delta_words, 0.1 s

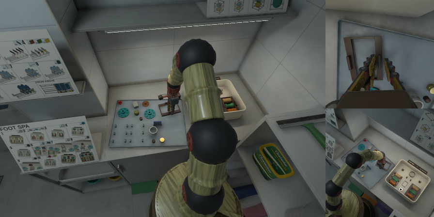R 63 877 625, -1 100 0, 27 0 -96, 24. Base. Camera 1738, 0 81 59, 100 0 0

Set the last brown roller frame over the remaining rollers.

R right 0 close 23
